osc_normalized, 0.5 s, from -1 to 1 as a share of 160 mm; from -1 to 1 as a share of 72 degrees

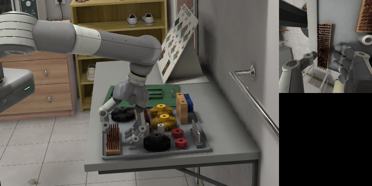R 523 59 57, -33 -16 -93, 84 40 -37, 53, tips 0 -39 176, 30 37 178, 0 37 178, -30 37 178. Camera 1124 -1166 690, -37 86 -35, 93 37 -5

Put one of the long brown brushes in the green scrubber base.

[-0.009, -0.075, 0.131, 0.112, -0.229, 0.001, 0.31, 0.000, 0.000, 0.000, 0.000, 0.000, 0.000, 0.000, 0.000, 0.000, 0.000, 0.000, 0.000]
